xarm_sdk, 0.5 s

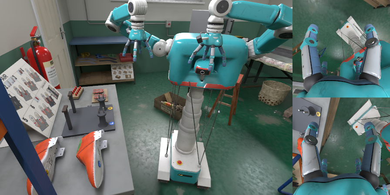R 266 -382 315, 0 0 -100, 0 100 0, 126, tips 0 -73 123, 72 0 123, 0 72 123, -72 0 123. L 350 -55 326, 0 0 -100, 0 -100 0, 126, tips 0 73 123, 73 0 123, 0 -73 123, -73 0 123. Base. Camera 1052 -224 535, -85 -12 -51, -15 99 2
right.set_servo_cartesian([266.0, -382.2, 315.3, 179.9, -0.1, -179.9])
right.set_gripper_position(850)
right.move_thumb(0.0, -72.5, 123.2)
right.move_index(72.4, 0.0, 123.3)
right.move_middle(0.0, 72.4, 123.3)
right.move_ring(-72.4, 0.0, 123.3)
left.set_servo_cartesian([350.0, -54.9, 326.1, 180.0, 0.1, 0.0])
left.set_gripper_position(850)
left.move_thumb(0.0, 72.7, 123.1)
left.move_index(72.8, 0.0, 123.1)
left.move_middle(0.0, -72.8, 123.1)
left.move_ring(-72.8, 0.0, 123.1)
base.move(0.0, 0.0, 0.0)

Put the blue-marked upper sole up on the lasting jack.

right.set_servo_cartesian([264.9, -382.8, 315.8, 179.9, -0.1, -179.9])
left.set_servo_cartesian([349.9, -55.3, 326.5, 180.0, 0.0, 0.0])
base.move(63.2, 1.6, 1.6)
